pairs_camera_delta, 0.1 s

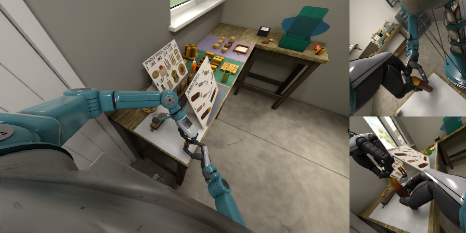R 64 148 636, -84 -28 46, 50 -72 48, 17, tips 15 29 124, 23 61 125, 6 61 125. L 62 110 583, 8 62 78, -76 -47 45, 0, tips 18 -36 106, 20 -52 108, 6 -45 63. Base. Head 25 53. Camera 668, 0 -60 -80

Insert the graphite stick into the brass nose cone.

R: position x=+0 y=+0 z=+0 grip=-14 thumb thumb_x=+2 thumb_y=+21 thumb_z=-7 index index_x=-1 index_y=-12 index_z=-4 middle middle_x=-1 middle_y=-9 middle_z=-4 | L: position x=+0 y=-1 z=-2 grip=+1 thumb thumb_x=+0 thumb_y=+2 thumb_z=+0 index index_x=+0 index_y=-1 index_z=+0 middle middle_x=+0 middle_y=+0 middle_z=+0 | base forward=+0 left=+0 turn_left=+0.0 | head pan=-0.1 tilt=+0.0
